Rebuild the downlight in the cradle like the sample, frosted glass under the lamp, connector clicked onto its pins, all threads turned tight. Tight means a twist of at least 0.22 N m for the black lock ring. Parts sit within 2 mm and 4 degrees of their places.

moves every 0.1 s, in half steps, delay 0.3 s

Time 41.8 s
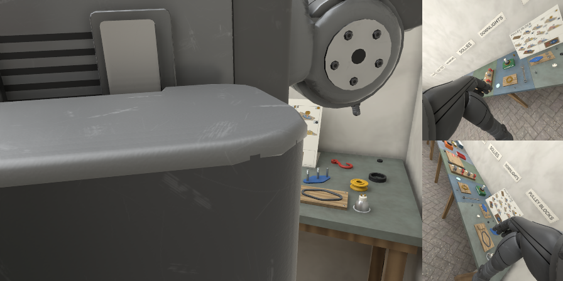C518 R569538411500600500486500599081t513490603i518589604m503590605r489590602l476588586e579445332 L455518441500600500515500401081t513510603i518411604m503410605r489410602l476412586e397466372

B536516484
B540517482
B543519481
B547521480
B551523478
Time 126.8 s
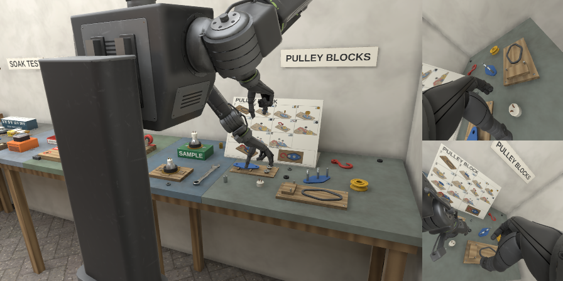C518 R536559490500600501578500562025t512514605i513565605m505537562r492534555l482532550e564466442 L540616516500600500401500488081t513509604i520411604m505412606r491463576l482461582e469514519

Lt500493501i500503501m500503500r500500497l500499497
Lt500487501i500509501m500509499r500500498
Lt500484501i500511501m500511500
Lt500487500i500512500m500512500
Lt500493500i500511500m500512500
Lt500493500i500511500m500512500
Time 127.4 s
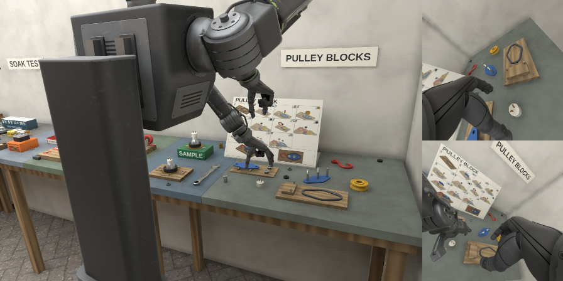C518 R536559490500600501578500562025t512514605i513565605m505537562r492534555l482532550e564466442 L540616516500600500401500488081t513507604i520412605m505412605r491466556l482467551e469514519

Lt500490500i500501500m500501500l501500499
Lt500484498i500503500m500503499r500500498l501500498
Lt499500500i500501500m500501500r501500500l501500500
Lt500495499i500507499m500507499r500500499l500500499
Lt500507501i500503500m500503501r500500501l500500501
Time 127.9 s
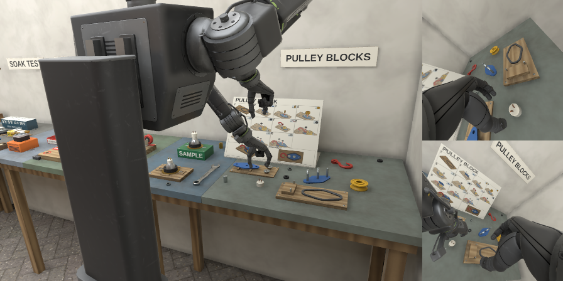C518 R536559490500600501578500562025t512514605i513565605m505537562r492534555l482532550e564466442 L540616516500600500401500488047t513490604i520431605m505431605r491466555l482467551e469514519

Lm500501500
hold
hold
hold
L498506496500488500500
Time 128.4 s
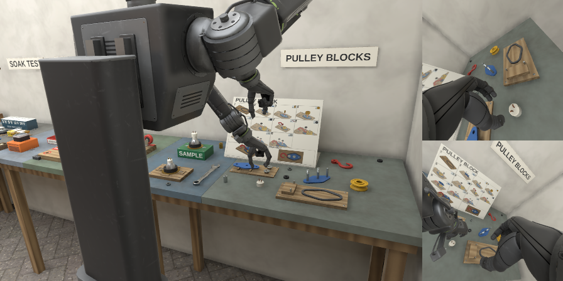C518 R536559490500600501578500562025t512514605i513565605m505537562r492534555l482532550e564466442 L540616516500600500401500488037t513484604i520434605m505434605r492466555l482467550e469514519

L501516492500472500500e498528496
L503534486500450498500e491560493
L503550482502436500500e481592486
L501564482502438500500e478612478
R498500500 L499572486500448500500e478616468
L497564492500468500500e480596468
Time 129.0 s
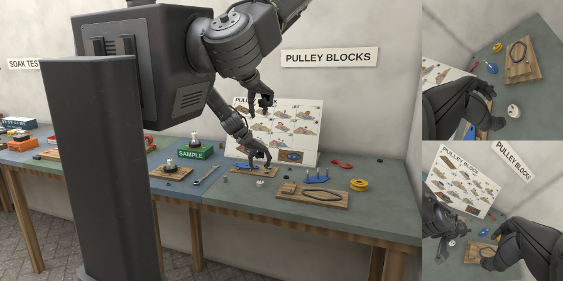C518 R536559490500600501578500562025t512514605i513565605m505537562r492534555l482532550e564466442 L540618515500600500403500477041t513487605i520434605m505434605r492466555l482467550e469517518

L496550496500482500500e486570471
L496530500
L496516500
hold
hold
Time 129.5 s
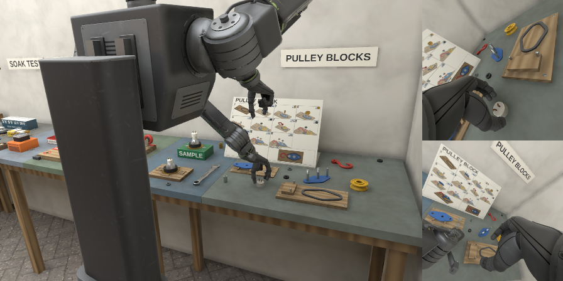C518 R536559490500600501578500562025t512514605i513565605m505537562r492534555l482532550e564466442 L541629513500600500414500449041t513487605i520434605m505434605r492466555l482467550e465536514

hold
Lt500497500i500503500m500502500
Lt500495500i500505500m500505500e494508500
Lt500495500i500505500
L498498498500502500500t500495500i500505500m500504500e490514499
Lt500496500i500505500m500504500e490514499
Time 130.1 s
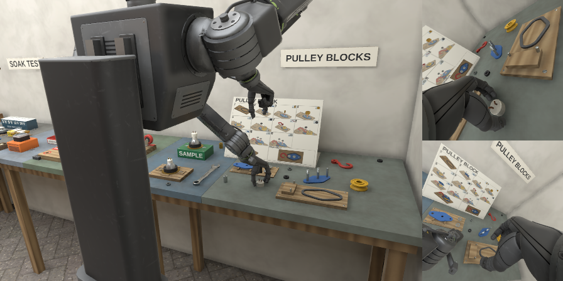C518 R536559490500600501578500562025t512514604i513565605m505537562r492534555l482532550e564466442 L541632513500600500415500447040t513487605i520435605m505434605r492466555l482467550e464539512

Lt500496500i500505500m500504500
Lt500495500i500506500m500504500e490514497
Lt500495500i500504500m500504500
Lt500500499i500500499m500504500
Lt500497499i500503499m500501500
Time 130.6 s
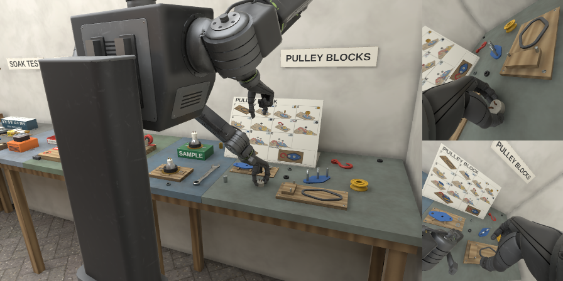C518 R536559490500600501578500562025t512514604i513565605m505537562r492534555l482532550e564466442 L541632513500600500415500447026t513480605i520442606m505441605r492466555l482467550e463541513

Lt501487496i499508498m500504498r500500499l500500499
L498496500500498500500t502477493i499512497m499508497r500500497l500500498
L498480500
L496458500500496500500t502480494i498511497l501500498
L496424500500494500500m500508497r500500498l501500498
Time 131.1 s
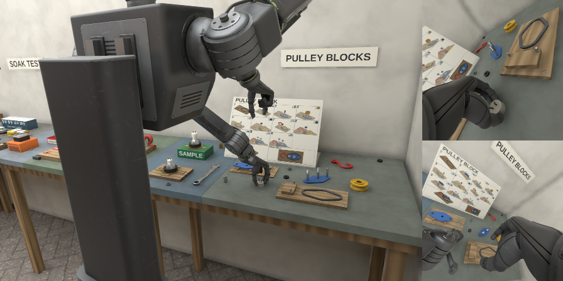C518 R536559490500600501578500562025t512514605i513565605m505537562r492534555l482532550e564466442 L541632513500600500415500448023t513480604i520445605m505444605r492466555l482467550e462542512

L492394499500492500500r500500498
L473374508500490498500t503479493i498512496m500509496r500500498l500500498e465428559
L444372518500486500500t503476492i498513496m500510496r500500498l500500498e440420567
L407398531500482500500t503474490i498515495m500511495r500500498e414432567
L376432542500480500500t503473490r500500498l500499498e389448561
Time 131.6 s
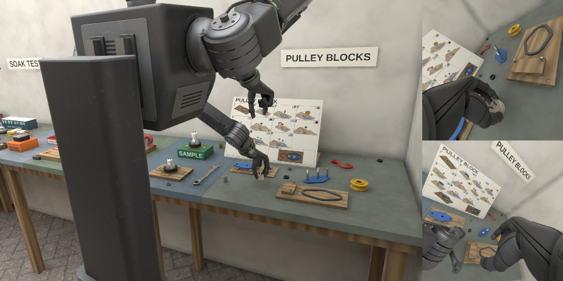C518 R536559490500600501578500562025t512514605i513565605m505537562r492534555l482532550e564466442 L541623513500600500417500445021t512478604i520445606m505444605r492466551l483467547e460537517

L354466551500480500500r500499498e374466550
L343486554500480500500e364476539
L339496555500480502500e361482527
L339500555500482502500e356482517
L339502555498482502500e357482505
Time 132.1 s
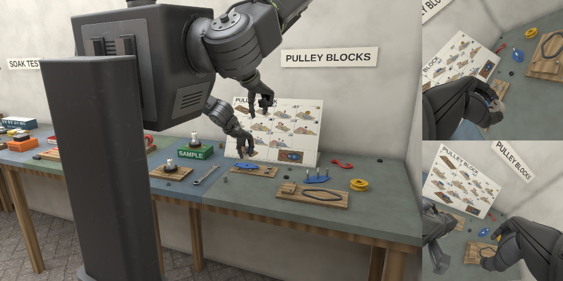C518 R536559490500600501578500562025t512514604i513565605m505537562r492534555l482532550e564466442 L524605519501600500423501436020t513478604i520445606m505444605r492466548l482466544e443525529

L339504555498480502500r499499499l500499499e354480494
L341504554498480500500e357476485
L341504554500480500500e358478473
L341502554500480500500e364476463
L343502554500482502500e371472456
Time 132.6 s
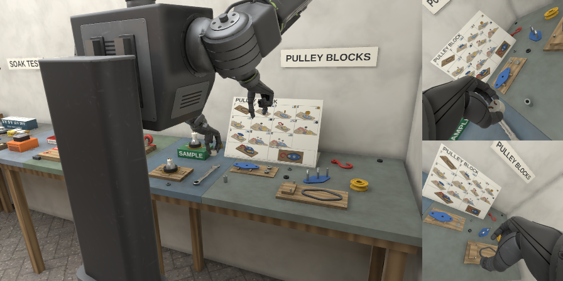C518 R536559490500600500578500562025t512514604i513565605m505537562r492534555l482532550e564466442 L494605531501600500432501427020t513478604i520445606m505444605r492465548l482466544e415521533

L351500552500482502500e386474451
L364500547500484502500e398472450
L391500537502486500500e419486453
L420500526502490500500e443492463
L451500514e464498475
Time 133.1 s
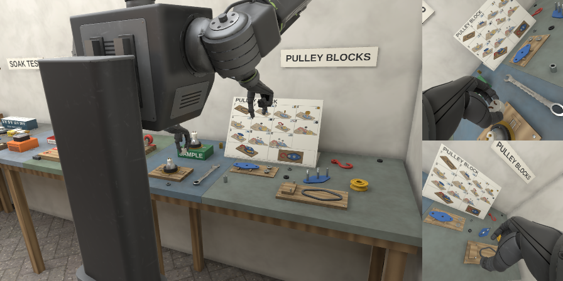C518 R535559491500600500578500562025t512514604i513565605m505537562r492534555l482532550e564466442 L463605542501600500442500419020t513478604i520445606m505444605r491465547l482465543e388516526

hold
L490500501500498502500
L498498500
hold
hold
